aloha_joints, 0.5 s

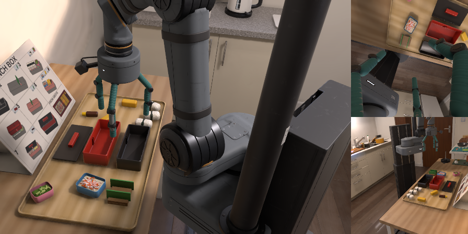R joints -78 89 6 118 -18 65 57, 364 103 1094, 0 0 -100, 100 7 0, 128. Torso joints 833. Base. Camera -215 601 1672, 50 -63 -59, -75 -66 7
[-1.370, 1.558, 0.105, 2.066, -0.307, 1.139, 0.999, 1.00, 0.833, 0.000, 0.000, 0.000]

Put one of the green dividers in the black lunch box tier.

[-1.432, 1.621, 0.134, 2.018, -0.314, 1.163, 0.991, 1.00, 0.787, 0.000, 0.000, 0.000]
